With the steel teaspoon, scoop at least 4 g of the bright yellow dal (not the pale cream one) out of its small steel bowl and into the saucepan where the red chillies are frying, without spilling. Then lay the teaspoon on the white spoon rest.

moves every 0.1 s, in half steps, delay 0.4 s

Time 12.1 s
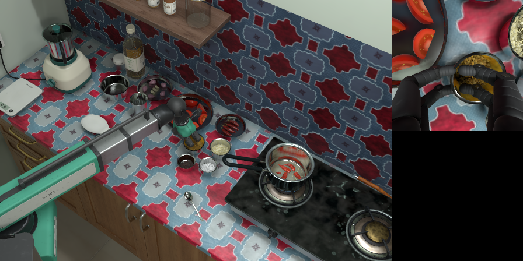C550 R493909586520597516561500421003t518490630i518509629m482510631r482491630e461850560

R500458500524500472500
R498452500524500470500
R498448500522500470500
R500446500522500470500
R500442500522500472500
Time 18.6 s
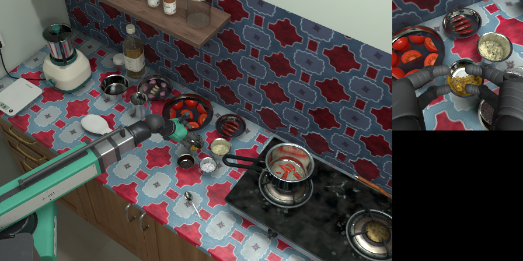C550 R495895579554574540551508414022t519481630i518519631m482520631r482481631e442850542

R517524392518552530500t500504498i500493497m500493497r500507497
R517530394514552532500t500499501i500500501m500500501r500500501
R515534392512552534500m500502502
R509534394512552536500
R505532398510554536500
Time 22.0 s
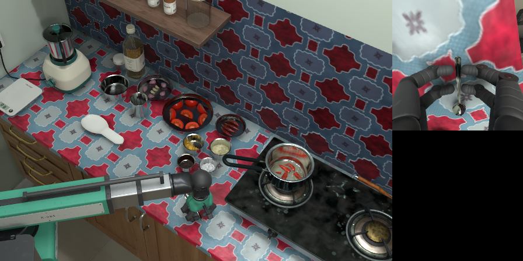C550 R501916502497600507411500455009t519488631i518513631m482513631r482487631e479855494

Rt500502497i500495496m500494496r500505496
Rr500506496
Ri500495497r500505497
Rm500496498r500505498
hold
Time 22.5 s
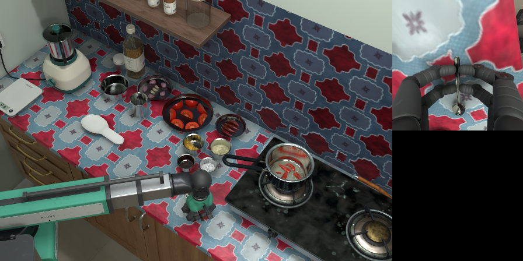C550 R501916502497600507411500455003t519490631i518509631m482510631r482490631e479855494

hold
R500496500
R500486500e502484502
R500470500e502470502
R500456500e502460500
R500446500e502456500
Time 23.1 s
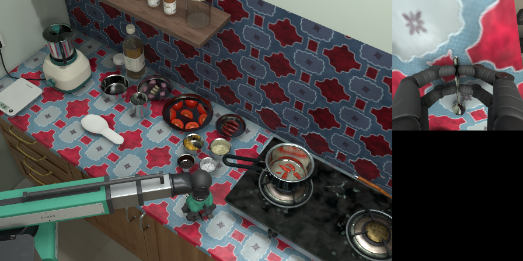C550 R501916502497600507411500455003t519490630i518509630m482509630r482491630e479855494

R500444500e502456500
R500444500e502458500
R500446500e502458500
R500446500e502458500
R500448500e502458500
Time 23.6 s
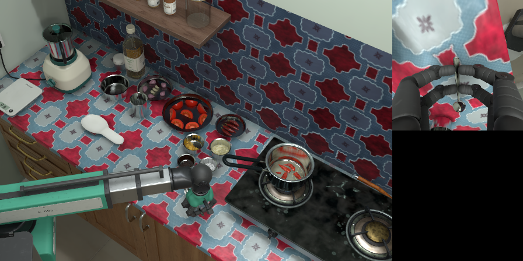C550 R501906502497600507411500455003t519490630i518509630m482508630r482492630e479846494

R500456500e500458502
R500472500e500472502
hold
hold
R498502510500496498500
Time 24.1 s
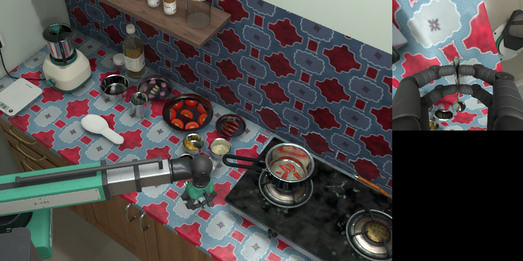C550 R501894502497600507411500455003t519490630i518509630m482508630r482492630e479834494

R496500522500490494500
R490500540502482490500
R487500554502474484500
R481498568502466480500
R477496578502462478500
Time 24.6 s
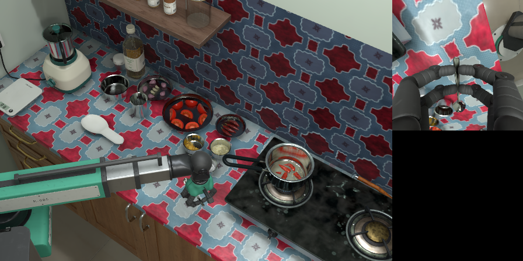C550 R501892504498600507412501452003t519490630i518509630m482508630r482492630e478830495

R475494580502462478500
R475492578504460476500
R481490574504460474500
R489488570502462474500
R505486566502464474500
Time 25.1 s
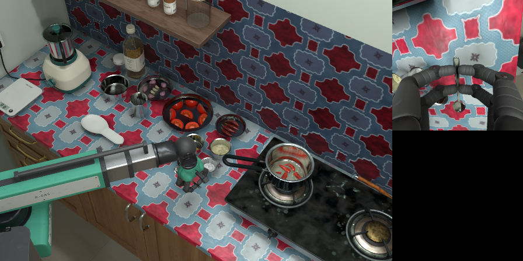C550 R497891522513599509431515429003t519490630i518509630m482508630r482492630e466830507

R519482562502464472500
R529480558500466470500
R531476558498466468500
R529474560498466468500
R527472560498468468500
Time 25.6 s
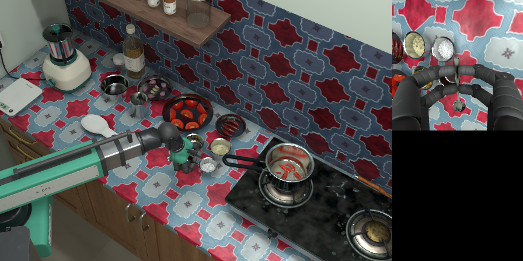C550 R495887542532593519468529410003t519490630i518509630m482508630r482492630e453830519

R525468560498468466500
R523466560496470466500
R521464560496470466500
R517462562496470464500
R513460560494472464500
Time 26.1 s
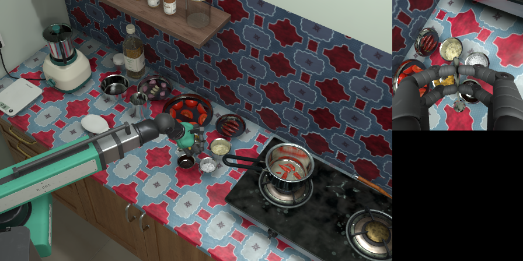C550 R503880559551581530508530405003t519490630i518509630m482508630r482492630e450830528

R511458560494474464500
R509460554496476466500t500503499i500494497m500497499r500503499
R504466546496480472500
R502474532498486480500
R500484520498492486500
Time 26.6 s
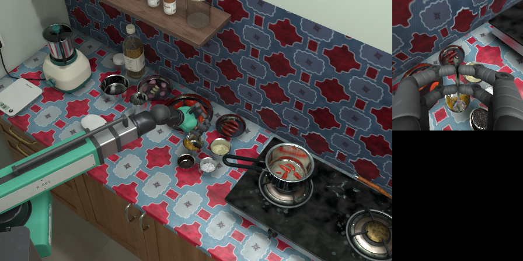C550 R508869577565563542542516411003t519490630i518509630m482508630r482492630e448830536

R498492508
hold
hold
hold
hold
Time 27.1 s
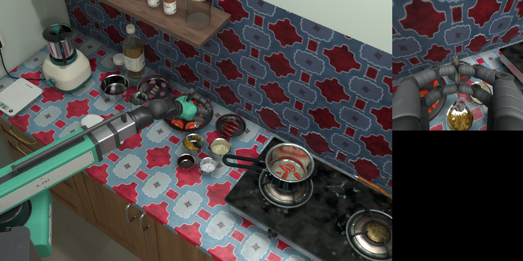C550 R509862587570551549556502417003t519490630i518509630m482508630r482492631e446830542

R500510500e502510500
R500526500e502526500
R502542502e502538500
R500550500e504542502
R500556500e504544502
R500552500e502542502
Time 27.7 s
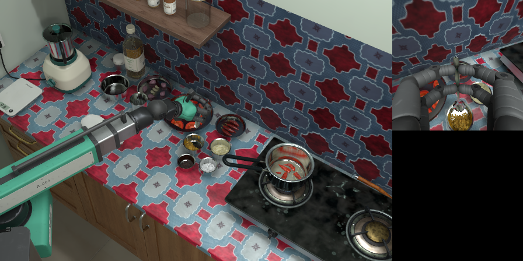C550 R509863587570551549556502417003t519490630i518509630m482508630r482492631e446831542

R500546500e500542500
R500532500e496540496
R500516500e498520498
hold
hold
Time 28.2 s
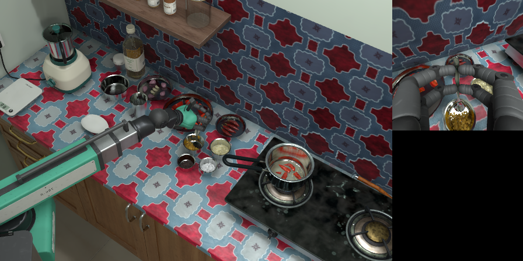C550 R509876587570552549556502417003t519490630i518509630m482508630r482492631e446843542

hold
hold
R504516506494498508500
R510536512488498516500
R518548516482500524500
R520554516480500528500
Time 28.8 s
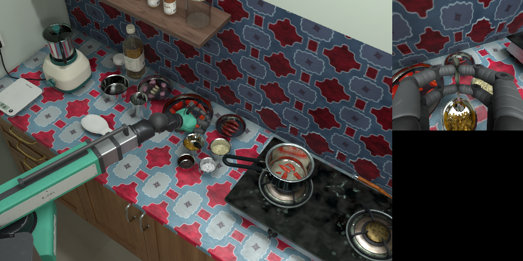C550 R509879587570551549556502417003t519490630i518509630m482508630r482492631e446848542

R518552512480500528500
R514544510482500526500
R510536508484500524500
R506530504486500520500
R502522500488500516500
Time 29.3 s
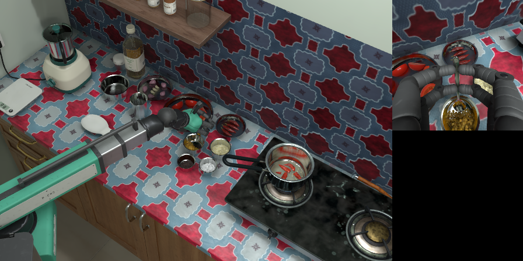C550 R512890590560567543557502418003t519490630i518509630m482508630r482492631e455848549

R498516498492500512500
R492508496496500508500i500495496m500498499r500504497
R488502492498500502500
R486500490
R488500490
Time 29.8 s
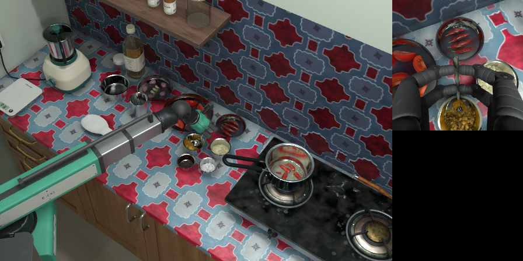C550 R514899591545584532556501417002t519490631i518508630m482508630r482492631e467848557

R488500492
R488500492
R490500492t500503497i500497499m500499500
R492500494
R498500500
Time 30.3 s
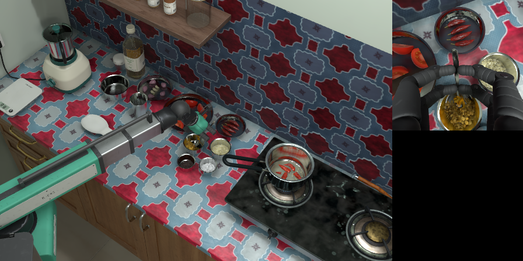C550 R511901589542586530556501417002t519490631i518508629m482507630r482492630e465848556

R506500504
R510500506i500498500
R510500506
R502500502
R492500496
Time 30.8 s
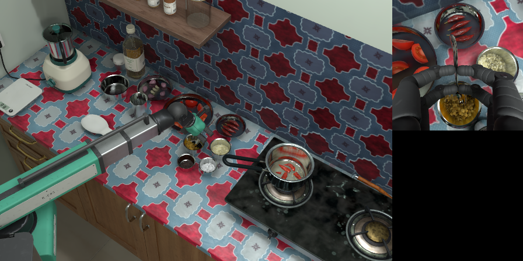C550 R509901587542585530556501417001t519490630i518507628m482507630r482492630e463848554

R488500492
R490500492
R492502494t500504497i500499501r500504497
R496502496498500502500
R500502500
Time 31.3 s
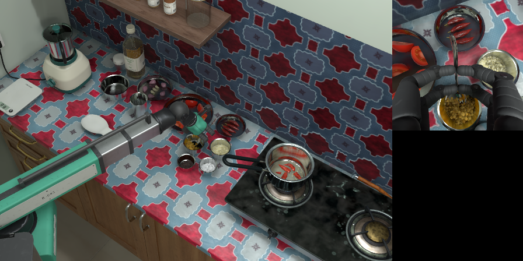C550 R510901588542586530556501417001t519490630i518507628m482507630r482492630e464848555

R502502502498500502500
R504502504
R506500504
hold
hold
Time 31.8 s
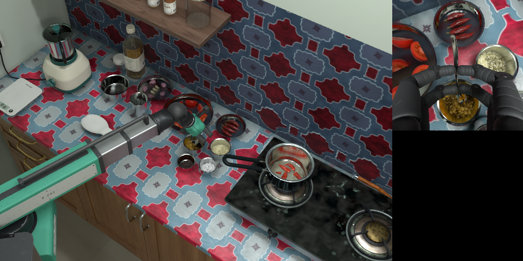C550 R508901586541586529556501417001t519490630i518507629m482508630r482492630e463848554

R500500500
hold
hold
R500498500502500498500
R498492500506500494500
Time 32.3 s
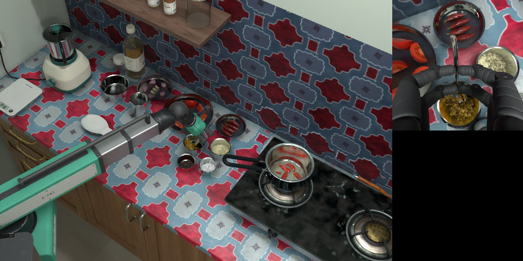C550 R509901587541587529556501417001t519490630i518507629m482508630r482492630e464848555

R496486498508500490500
R494480496512500486500
R492472494514500480500
R490466492516500478500
R488462494516500476500
R490460492516500476500
R488458492518500478500
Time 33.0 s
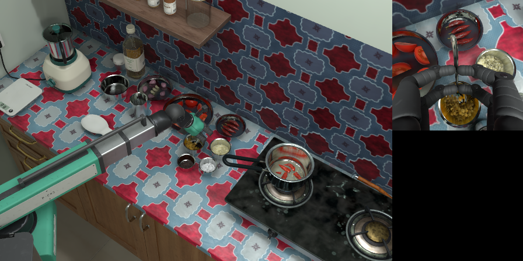C550 R509898587547581534556502417001t519490630i518507629m482508630r482492630e459848551

R488456492518500478500
R490458492514500478500
R490464492512500482500
R492474494510500488500
R496484496506500492500
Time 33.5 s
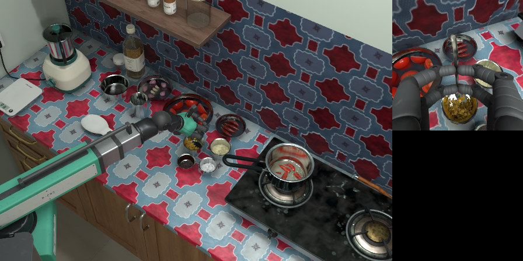C550 R506887585563563545557503418001t519490630i518507629m482508630r482492630e447848543

R500492500
hold
hold
hold
R490506500498500502500
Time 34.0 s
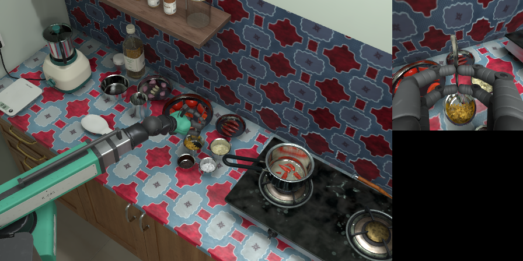C550 R504878583571549551557503418001t519490630i518507629m482508630r482492630e440848538

R480516502494498506500
R464528502490496512500i500499501r500505496
R450540502486494518500
R434548499482494524500
R424552497480494526500
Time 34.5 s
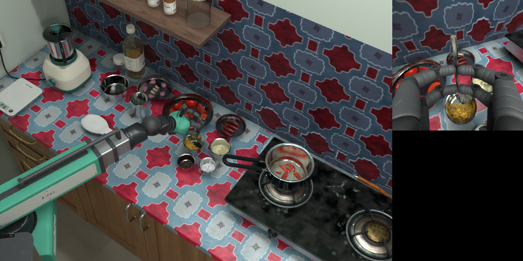C550 R502879584570550550557502418001t519490630i518507629m482508630r482492630e439848538

R420552493478492528500
R420550489478492528500i500497499m500496498r500504497
R422546487478492528500
R428542485476494526500t500499501i500496497m500495497r500504498
R440540485476494528500
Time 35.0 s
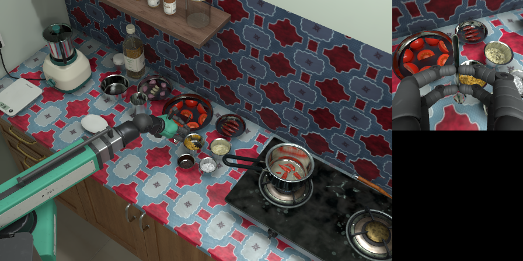C550 R485891583556570544561501421002t519491629i518509631m482509631r482493630e432848540

R454536486474496530500
R468532486474498530500
R476526488472500530500
R478520488472500530500
R478514488474500530500
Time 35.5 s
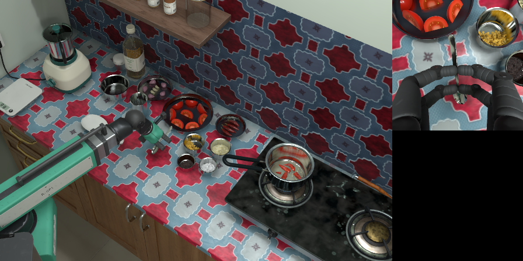C550 R465903579532590529566501425000t519492628i518506629m482508630r482492630e426848543

R480508488476500526500
R484502488478500522500
R488500492484500516500
R494498496490500510500
hold
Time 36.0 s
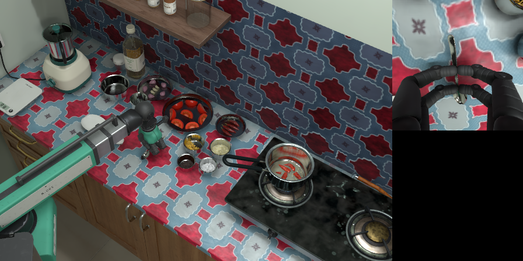C550 R457909574505600505566500425000t519492628i518506629m482508630r482492630e435848553

R500500498
hold
R500500500
hold
R500508500e502510502
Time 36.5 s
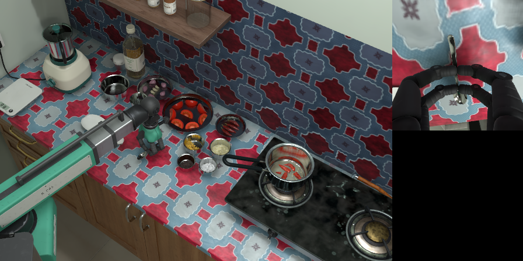C550 R454909572494600494566499425000t519492628i518506629m482508630r482492630e440848559

R500520500e502522500
R500526500e502526500
R500518500e502520500
hold
R500500500
hold
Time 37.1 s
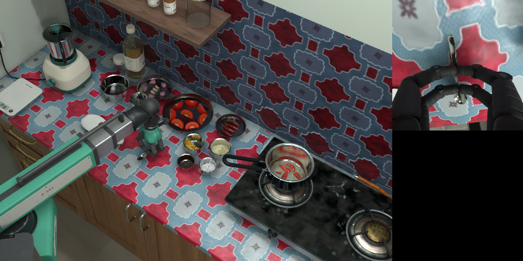C550 R454911572494600494566499425000t519492628i518506629m482508630r482492630e440850559

hold
Rt500499501i500499499m500497498r500503498
Rt500495501i500504500m500502499r500498499
Rt500491503i500510501m500508500r500492500
Rt500491502i500511502m500510501r500490501
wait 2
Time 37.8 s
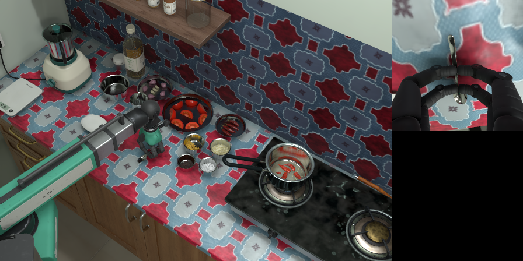C550 R454914572494600494566499425000t519492628i518506629m482508630r482492630e440852559

Ri500502500
hold
hold
hold
R506500506
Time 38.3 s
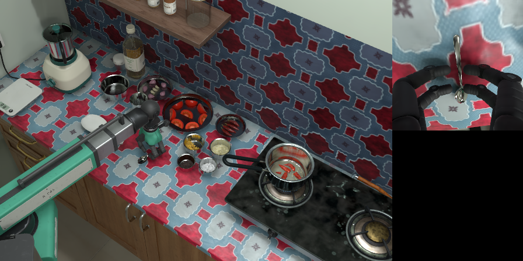C550 R454914572494600494566499425019t519482631i518517631m482518631r482482631e440852559

R514500510500498500500
R520502516500496500500
R524500518502496500500
R522500516502496500500
R516500512
R508502508500498500500
hold
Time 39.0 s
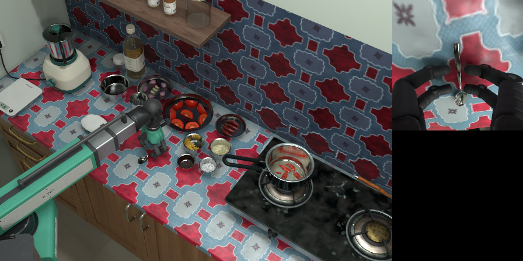C550 R457914574494600494567499426020t519482631i518518631m482518631r482482631e442852561

hold
hold
R500502500
R500508500e500508498
R500514500e500514498
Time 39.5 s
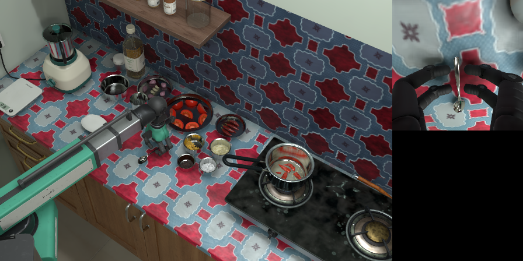C550 R461914577494600495569500428020t519482631i518518631m482518631r482482631e446853563

R500510500
hold
hold
Rt500506500i500495500m500495500r500505500
hold
Ri500495500m500495500r500505500
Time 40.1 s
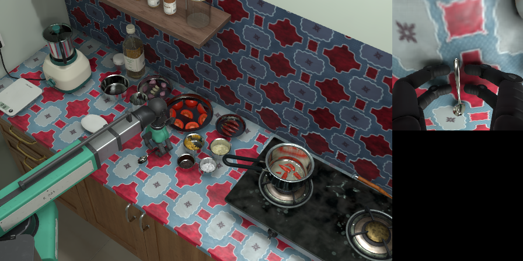C550 R461916577494600495569500428020t519482631i518518631m482518631r482482631e446855563

Rt500503500i500495500m500495500r500505500
Rt500503500i500495500m500495500r500505500
Ri500495500m500495500r500505500
Rt500503500i500495500m500495500r500505500
Rt500499500i500497500m500500499r500501500
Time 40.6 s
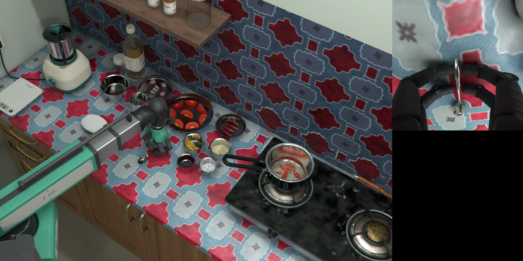C550 R461916577494600495569500428009t519488631i518513631m482513631r482487631e446854563

Rt500501499i500497498m500497498r500503498
Rt500503497i500494495m500495496r500506496
hold
Rt500503498m500495498r500505497
Rr500504499
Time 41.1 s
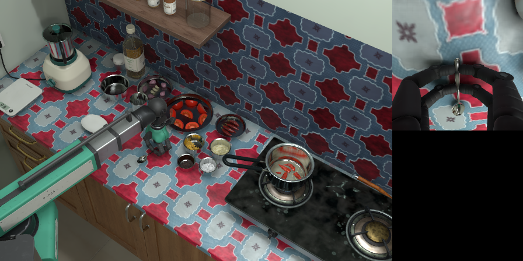C550 R461916577494600495569500428003t519490631i518509632m482509631r482491631e446854563

Ri500495497r500503499
Ri500499500
hold
hold
R500498500
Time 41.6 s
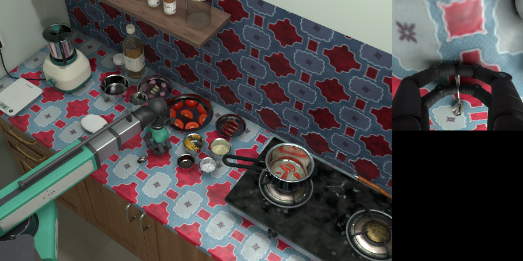C550 R461916577494600495569500428000t519490630i518505628m482509630r482492630e446854563

R500490500e498488498
R500474500e498474498
R500458500m500494497e500462498
R500446500e500456500
R500442500e502456500
R500444500m500494496e500458500
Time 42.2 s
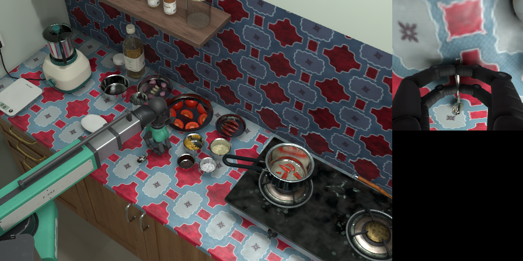C550 R461914577494600495569500428000t519491630i518505628m482509631r482492630e446853563

R500444500e500458500
R500444500e500458500
R500446500e500458498
R500454500e498458498
R500470500r500503499e498470498
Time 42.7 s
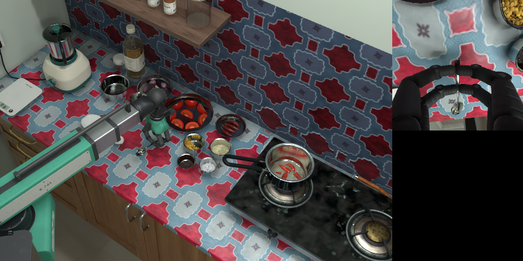C550 R461902577494600494569500428000t519491630i518505628m482509631r482492630e446842563

hold
R500502500
hold
hold
R508502504504500496500
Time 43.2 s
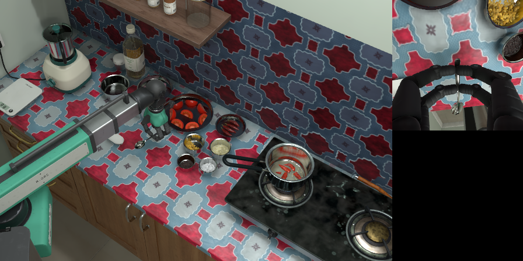C550 R461891577494600495569500428000t519491630i518505628m482509631r482492630e446830563

R520502508508500490500
R536500514516502482500
R552496519522504476500
R566490521528504470500
R576482523532504464500
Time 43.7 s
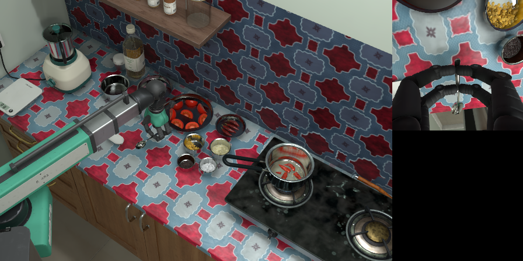C550 R462892578497600497569500428000t519491630i518505628m482509631r482492630e446830563

R576472521532504462500
R574462519532504460500
R574452515532504460500
R570444511530504460500r500502500
R564436505530504458500m500494496
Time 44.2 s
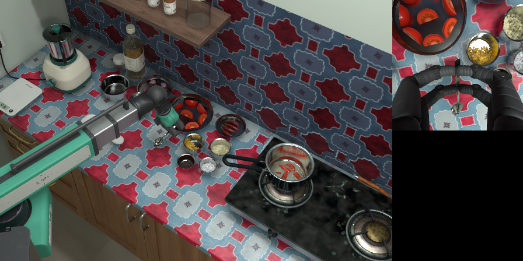C550 R480889584524595520566499425000t519491630i518505628m482508631r482492630e446830556

R560428501530504460500
R552430495526504464500r500503499
R540438496522504468500t500503499i500498500m500496499r500506497
R526452496516502476500
R514472496508502486500i500497499
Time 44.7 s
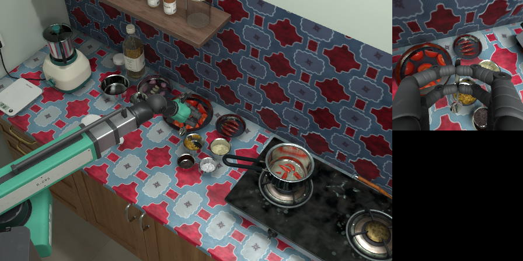C550 R500873588557570543563497422000t519491630i518505628m482508630r482491631e445830547

R504488498t500503499r500506497
hold
Rm500496498
R500500500t500501499i500498500m500498499r500504498
hold
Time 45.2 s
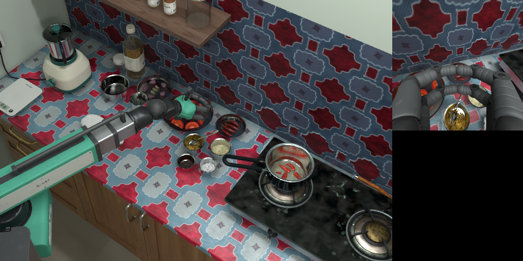C550 R509861587571549550560495420000t519492630i518505629m482505629r482493631e445830542

Ri500499500r500503498
hold
Rm500498499
hold
hold
